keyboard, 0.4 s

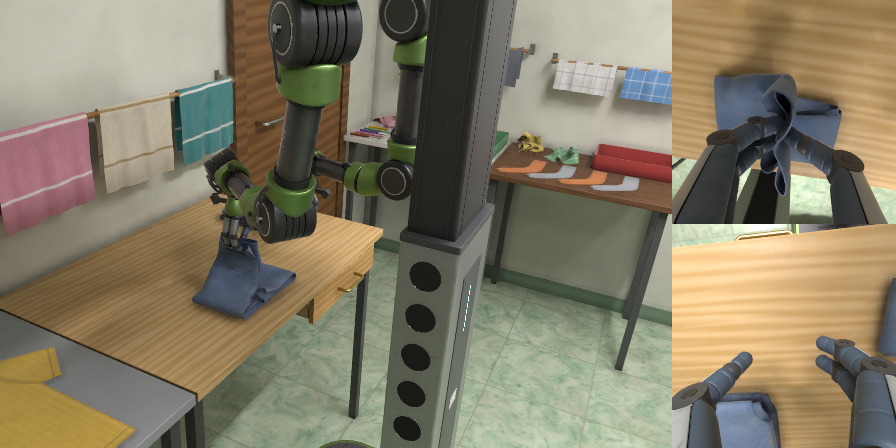R -59 739 1640, 0 100 -1, -46 0 -89, 69, tips 0 -44 146, 12 43 147, -12 43 147. L -226 711 1424, -4 100 -8, 46 9 88, 0, tips 0 7 141, 12 -9 144, -12 -9 144. Base. Camera 1631, 2 41 91, 100 -5 0

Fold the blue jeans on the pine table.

L> d13 f34 w25 k2 j1
